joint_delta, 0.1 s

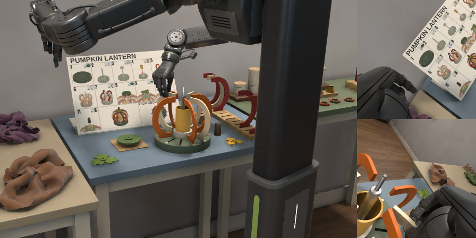R joints 49 25 -75 83 88 -63 -61, 424 -2 969, -7 -1 -100, -29 96 1, 1, tips 13 32 105, 20 47 105, 6 46 105, -9 36 47, -18 35 42. L joints 43 57 -41 86 79 -60 -21, 574 335 1110, 0 0 -100, -82 57 0, 45, tips 13 0 104, 13 -79 105, 6 -37 62, -8 -34 55, -18 -32 50. Torso joints 930. Base. Camera -823 1020 1472, 71 -61 -35, -65 -76 1

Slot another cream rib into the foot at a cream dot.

R498501499502499501501499t501514495i498494498m499492496r500500500l500500500 L500500500500500500500501t500500500i500500500m500500500r500500500l500500499
